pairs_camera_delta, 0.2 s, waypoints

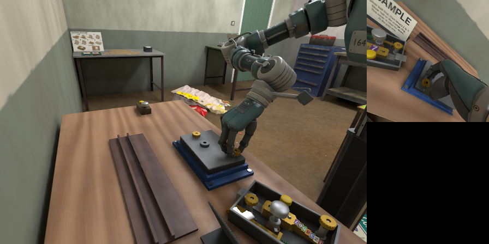R 141 77 533, -4 90 44, -90 16 -40, 17, tips 14 30 124, 24 62 125, 6 61 125, -10 41 57, -22 41 52. Base. Camera 361, 4 -89 -45

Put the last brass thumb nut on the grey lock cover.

position x=+0 y=+0 z=-1 rotation rx=-1.6 ry=+38.5 rz=+19.2 grip=-15 thumb thumb_x=+2 thumb_y=+15 thumb_z=-4 index index_x=-1 index_y=-6 index_z=-2 middle middle_x=+0 middle_y=-6 middle_z=-2 ring ring_x=+0 ring_y=+1 ring_z=-1 little little_x=+0 little_y=+0 little_z=-1 | base forward=+0 left=+0 turn_left=+0.0
